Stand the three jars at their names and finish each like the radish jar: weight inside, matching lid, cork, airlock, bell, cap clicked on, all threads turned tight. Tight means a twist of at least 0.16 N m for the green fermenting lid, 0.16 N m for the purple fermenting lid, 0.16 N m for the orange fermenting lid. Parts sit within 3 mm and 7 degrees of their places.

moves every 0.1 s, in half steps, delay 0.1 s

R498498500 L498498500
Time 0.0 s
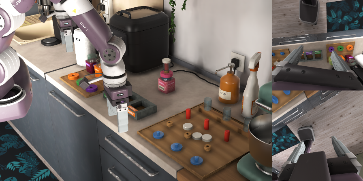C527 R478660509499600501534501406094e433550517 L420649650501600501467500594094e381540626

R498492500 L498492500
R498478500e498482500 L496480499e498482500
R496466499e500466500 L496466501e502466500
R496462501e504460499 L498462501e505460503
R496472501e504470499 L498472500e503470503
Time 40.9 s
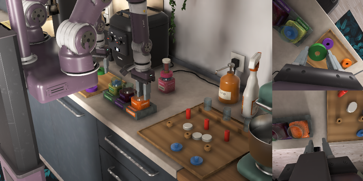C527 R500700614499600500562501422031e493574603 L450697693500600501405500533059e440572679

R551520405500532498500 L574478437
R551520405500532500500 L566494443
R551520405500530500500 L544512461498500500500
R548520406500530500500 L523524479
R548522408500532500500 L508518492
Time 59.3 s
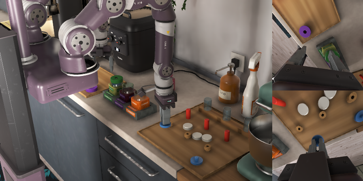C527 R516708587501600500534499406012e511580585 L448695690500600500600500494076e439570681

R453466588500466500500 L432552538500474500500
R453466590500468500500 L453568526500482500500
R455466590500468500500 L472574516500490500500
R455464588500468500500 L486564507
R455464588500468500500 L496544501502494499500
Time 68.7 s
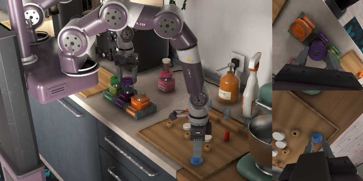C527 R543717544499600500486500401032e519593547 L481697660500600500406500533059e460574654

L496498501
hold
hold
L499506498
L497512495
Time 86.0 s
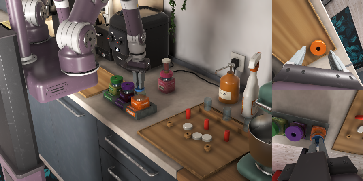C527 R493697640500600500586500450012e480574617 L405717738500600500401500514076e401596710

R501498496
R501498494
L500498498
hold
hold
hold
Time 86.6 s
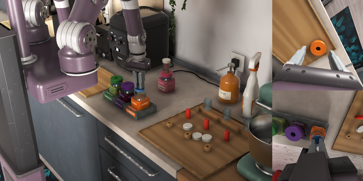C527 R493697639500600500586500450012e480574616 L405717738500600500401500514076e401596710

R499504498
R499510498
R500514498
R500516498
R499522496
R499526498
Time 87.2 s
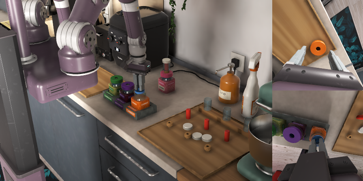C527 R493700640500600500586500450012e481578618 L405717738500600500401500514076e401596710

R500524498
R500518498
R499512496
R499508496
hold
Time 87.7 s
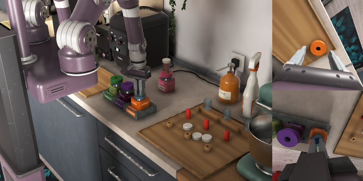C527 R493706639500600500586500450012e482583619 L405717738500600500401500514076e401596710

hold
hold
R500498498500500500510 L497514495
R500498498500500500505 L496528493
L497532495
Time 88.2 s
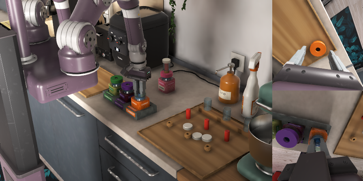C527 R493706639500600500586500450019e482583619 L404719738500600500401500514076e401597710

L499526498
L499514498
hold
hold
L500496498500500500474
L500498498
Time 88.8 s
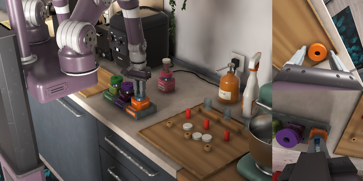C527 R493706639500600500586500450017e482583619 L404724738500600500401500514076e401602711

hold
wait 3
R499496498
R499478498
R501458494
R513448478500506500500
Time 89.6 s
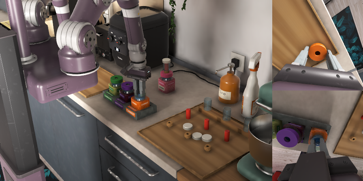C527 R493703640501600500586500450017e481579618 L404724738500600500401500514059e401602711

R529452462500514500500
R548478441500524502500
R562506426500530502527 L500494498
R566522419500532500500 L500476498
R566526419500530500500 L501452496
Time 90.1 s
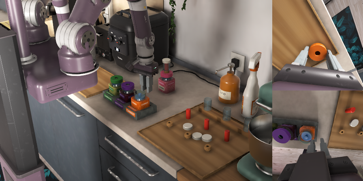C527 R505698626500600501575501434045e491575607 L404723738500600500401500514059e401601711

R566528419500530500500 L505424489
R564530416499532498500 L515408479500502500500
R564530416499532498500 L537420457
R566530417500532500500 L558442435498504500500
R566532419500532500500 L571460424498506500500
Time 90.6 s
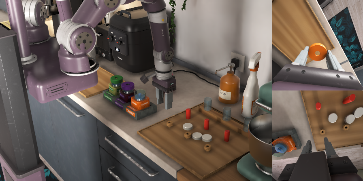C527 R520705607500600500556501417044e504580596 L408706733500600501401500514059e404584706

R565534421499530498500 L574470419
R561534424499528498500 L574478419498504500500
R553532432499526498500 L575484417498506500500
R538528449498520500500 L575486417500506500500
R524524469500512500500 L574486419500504500500
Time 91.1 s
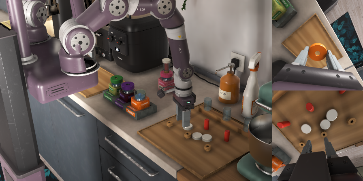C527 R537714586499600500530501405044e516591578 L430698710500600500402500519059e424573693

R510514484500506498500 L574486419498504500500
L574486419498506500500
L574486419
L574486419499504498500
L574486419499506498500
